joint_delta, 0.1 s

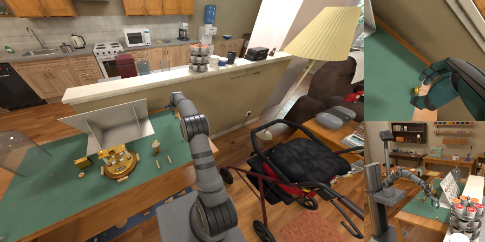R joints 4 45 -5 63 5 35 -2, 676 -61 111, -1 0 -100, 99 -12 -1, 32, tips 12 17 104, 20 62 105, 5 62 105. Torso joints 532. Base. Camera 17 128 660, 68 -27 -68, -37 -93 0

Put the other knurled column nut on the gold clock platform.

R536638499328508529497499t500500500i500500500m500500500 B500500500
